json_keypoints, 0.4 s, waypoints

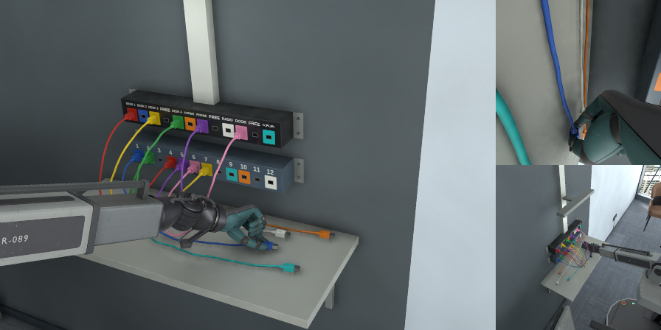R 748 -246 14, 15 -76 -63, 98 19 0, 0, tips 14 38 121, 18 61 122, 7 33 75, -8 29 67, -17 31 60. Base. Camera -254 -810 820, 76 45 -46, 49 -87 -5
{"arm": {"points": [730.5, -154.2, 89.4, 738.4, -247.5, 13.6, 758.0, -243.6, 13.5], "thumb": [14.1, 37.5, 121.0], "index": [18.5, 61.4, 122.3], "middle": [7.0, 32.7, 74.8], "ring": [-7.6, 28.6, 67.3], "little": [-17.0, 30.9, 59.6]}, "base": [0.0, 0.0, 0.000]}

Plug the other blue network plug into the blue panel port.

{"arm": {"points": [730.5, -154.2, 86.7, 738.1, -247.3, 10.6, 757.7, -243.4, 10.5], "thumb": [17.9, 57.6, 112.3], "index": [20.1, 40.3, 115.1], "middle": [7.0, 32.7, 70.8], "ring": [-7.7, 28.9, 64.2], "little": [-16.1, 30.9, 57.7]}}
